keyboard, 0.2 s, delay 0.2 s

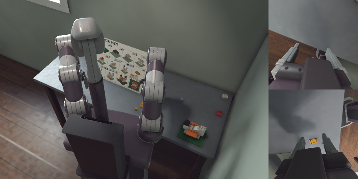R 121 1152 909, 1 100 -1, -46 -1 -89, 61. L -372 1153 1049, 0 100 0, 97 0 -24, 94. Base. Camera 1252, 0 75 66, 100 0 0

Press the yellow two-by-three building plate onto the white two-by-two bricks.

R> a16 f17 w11
